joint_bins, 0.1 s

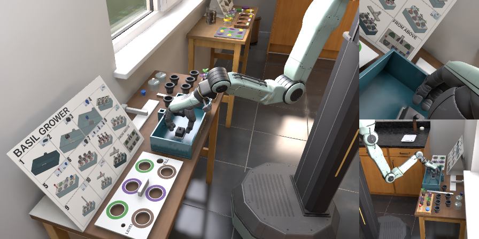R joints -26 7 108 -25 -84 37, 587 166 47, 4 0 -100, 96 -26 4, 43, tips 19 25 149, 31 87 150, 8 87 150, -13 48 79. Torso joints 643. Base. Camera 539 1018 730, 5 -80 -60, -100 -5 -1

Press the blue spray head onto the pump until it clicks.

128 132 135 124 117 132 96 128 128 128 128 128 128 128 128 128 128 128 128 128 128 128 128
